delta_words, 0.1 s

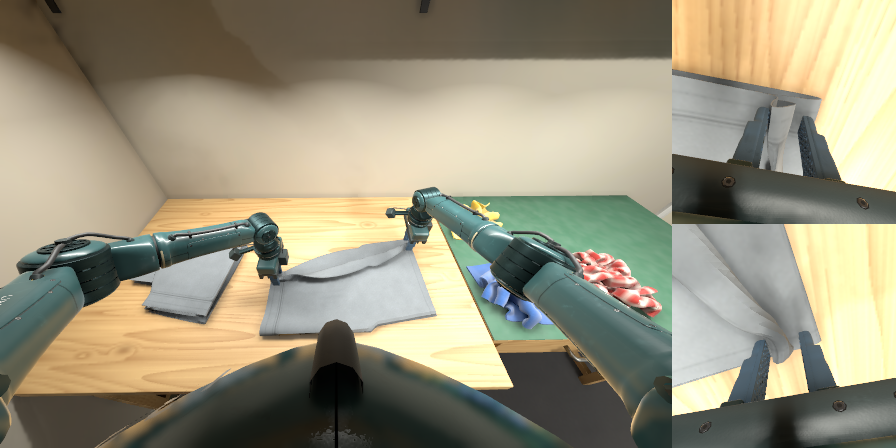R 248 598 506, 0 99 11, 0 -11 99, 30. L -179 600 375, -1 100 0, 0 0 100, 30. Base. Head 0 45. Camera 1411, 0 71 71, 100 0 0

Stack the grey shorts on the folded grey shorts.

R up 2 away 13 tipaway 3 L up 1 away 14 tipaway 0 B500500500 E500500
